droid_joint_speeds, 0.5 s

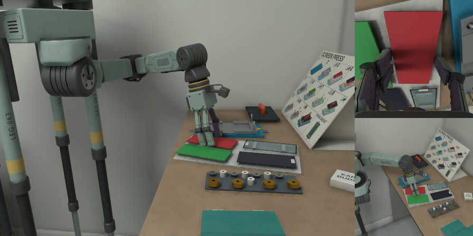R joints -116 86 82 134 94 85 -28, 513 268 28, 26 4 -97, -16 99 0, 72. Torso joints 610. Base. Camera 953 -424 339, -61 74 -29, 78 63 -4

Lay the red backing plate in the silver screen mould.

[0.00, 0.00, 0.00, 0.00, 0.00, 0.00, 0.00, 0.49, 0.000, 0.000, 0.000, 0.000]
